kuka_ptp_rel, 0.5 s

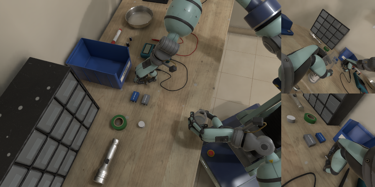R joints -27 119 13 116 67 -45 73, 524 -409 -4, 0 0 -100, 96 -27 0, 5, tips 18 32 106, 18 62 108, 7 43 74, -10 40 66. L joints 66 25 -78 128 13 -54 139, 440 -149 79, 0 -95 -31, -100 0 0, 19, tips 15 -28 123, 24 -61 125, 7 -63 124, -10 -43 56. Torso joints 274. Camera 671 58 771, -11 -48 -87, -90 42 -12

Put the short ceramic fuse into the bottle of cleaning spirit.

R: GRIP(0.0)
R: SET_thumb({thumb_x 0.0, thumb_y 2.0, thumb_z -0.1})
R: SET_index({index_x 1.1, index_y -5.8, index_z 0.9})
L: GRIP(3.2)
L: SET_thumb({thumb_x 1.5, thumb_y -0.9, thumb_z -0.8})
L: SET_index({index_x -0.5, index_y -0.6, index_z -0.9})
L: SET_middle({middle_x 0.0, middle_y 0.6, middle_z -1.1})
